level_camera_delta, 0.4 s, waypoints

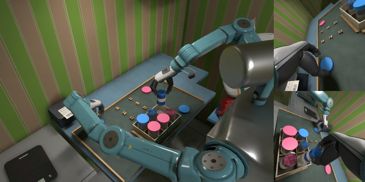R 107 643 761, -1 100 1, -100 -1 -4, 38, tips 15 19 124, 22 73 126, 4 72 125. L -212 759 706, 0 100 0, -35 0 -94, 66, tips 15 -6 124, 21 -87 125, 4 -87 125. Base. Camera 824, -1 64 77, 100 2 0

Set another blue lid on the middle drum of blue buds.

R501538500500500500486t501505500i499496499m501499499 L500533501499500500501t500500500i500499500m500500501 B500500500
